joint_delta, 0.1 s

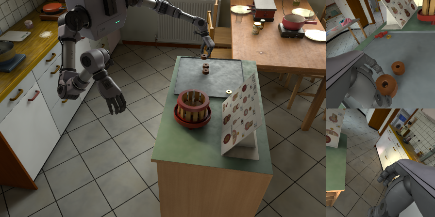R joints 24 36 124 31 -107 26, 500 -401 1168, 0 0 -100, 99 -17 0, 60, tips 15 9 125, 24 84 126, 5 84 125, -14 84 121, -36 84 110. L joints -8 62 76 97 -50 -33, 399 585 894, -7 -25 -96, -98 17 2, 28, tips 15 -16 124, 23 -72 125, 5 -45 64, -12 -42 57, -27 -39 52. Torso joints 784. Base. Camera 1196 -955 1929, -46 58 -67, 80 60 -3

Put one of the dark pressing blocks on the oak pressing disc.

R500501500501500500499t500500500i500500500m500499500r500499500l500500500 L511479599417476585485t502486498i498514497m500500499r500500499l500500500 B500500500
